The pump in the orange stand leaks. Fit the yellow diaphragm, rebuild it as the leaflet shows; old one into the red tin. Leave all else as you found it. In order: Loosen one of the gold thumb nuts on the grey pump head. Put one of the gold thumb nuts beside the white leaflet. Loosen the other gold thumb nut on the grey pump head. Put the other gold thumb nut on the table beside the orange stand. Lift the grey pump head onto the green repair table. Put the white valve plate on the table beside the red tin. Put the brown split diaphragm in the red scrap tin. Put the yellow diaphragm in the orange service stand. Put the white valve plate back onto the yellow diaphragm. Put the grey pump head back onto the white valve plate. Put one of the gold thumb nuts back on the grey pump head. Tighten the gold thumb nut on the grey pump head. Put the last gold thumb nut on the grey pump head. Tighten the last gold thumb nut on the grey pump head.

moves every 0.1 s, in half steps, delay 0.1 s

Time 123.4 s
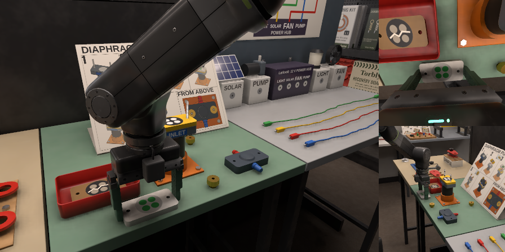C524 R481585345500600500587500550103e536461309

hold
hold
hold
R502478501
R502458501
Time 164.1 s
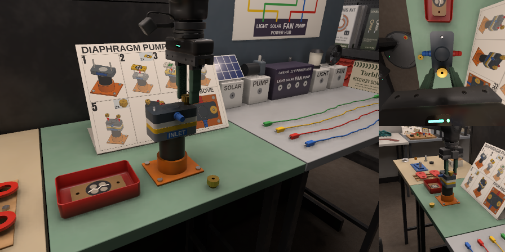C524 R499544385500600500434500575037e556452320

R503498499502392501500
R501498498500390500500
R501498498500390500500
R501500498500392500500
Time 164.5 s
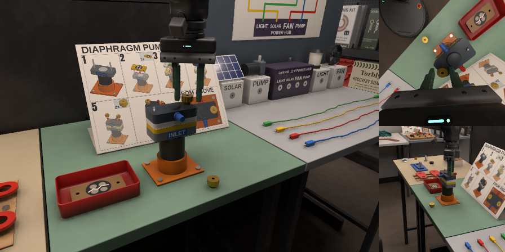C524 R499544385500600500400500501037e556452320

R503500499500400500500
R503498499500438500500
R501498498500478500500
hold
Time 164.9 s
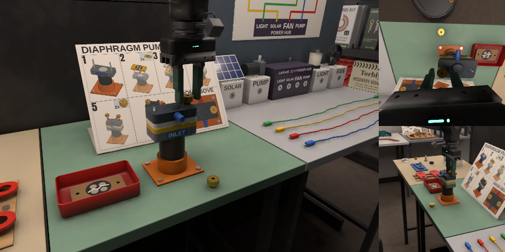C524 R499544385500600500421500438037e556452320

R501500498499500502464
hold
R503498499
hold
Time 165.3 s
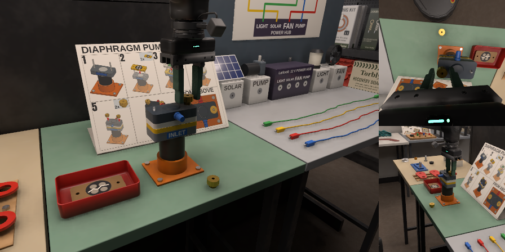C524 R499544385500600500423499437028e556452320

hold
hold
R502498501501546498500
R502498501501594498500
R502498501500608500500
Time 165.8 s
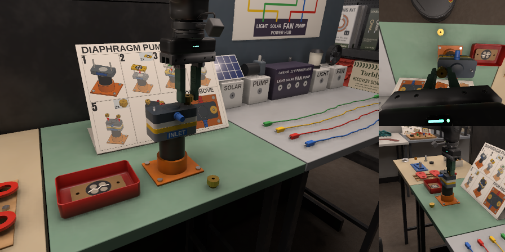C524 R499544385500600500415500448026e556452320

R503498499500608500500
R503498499500610500500
R504498501500610500500
R504498501500610500500
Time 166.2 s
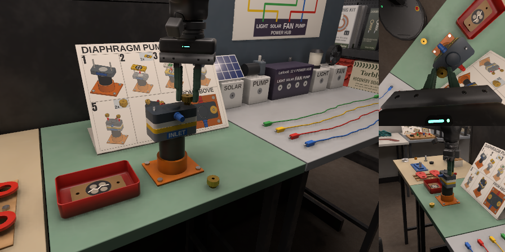C524 R498544385499600500404499528026e556452320

R504498501500610500500
R504498501500610500500
R504498501498610499500
R506498499498610499500
